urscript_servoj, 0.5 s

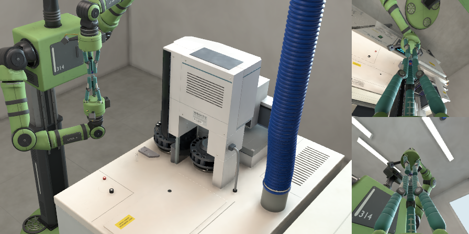R joints 20 17 -66 99 26 88 -143, 310 -31 261, 0 0 100, 98 21 0, 10. L joints 141 11 -101 105 139 -81 145, 311 -31 301, 0 0 -100, -87 49 0, 10. Torso joints 865. Camera 1555 -1031 1096, -54 65 -53, 76 65 4
servoj([0.3548, 0.3054, -1.1539, 1.7363, 0.4461, 1.5416, -2.5006]) # right
rq_move(230) # right
servoj([2.4559, 0.1972, -1.7543, 1.8260, 2.4241, -1.4096, 2.5338]) # left
rq_move(229) # left
set_torso([0.865])

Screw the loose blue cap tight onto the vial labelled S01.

servoj([0.3553, 0.3068, -1.1525, 1.7468, 0.4476, 1.5290, -2.5032]) # right
rq_move(255) # right
servoj([2.4525, 0.2018, -1.7630, 1.8370, 2.4190, -1.3988, 2.5315]) # left
rq_move(255) # left
